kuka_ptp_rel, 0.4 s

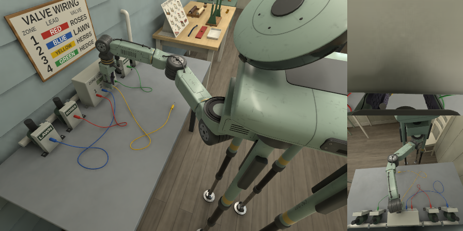R joints 51 100 -85 59 95 -93 10, 860 -229 76, 11 0 -99, -2 -100 0, 28. Torso joints 591. Base. Camera 257 482 726, 20 -66 -72, -95 -32 3

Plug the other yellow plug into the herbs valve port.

PTP_REL {A1 11.87, A2 2.45, A3 2.96, A4 19.91, A5 0.11, A6 3.34, A7 11.47}
SET_torso({t1 1.3})
